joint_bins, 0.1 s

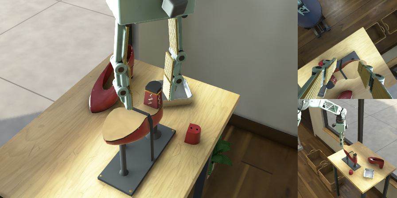R joints -15 36 92 1 52 55, 818 210 1099, -1 1 -100, 66 75 0, 70. Torso joints 161. Camera 591 616 1493, 36 -65 -67, -87 -49 1

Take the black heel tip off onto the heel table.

134 130 128 129 126 150 76 128
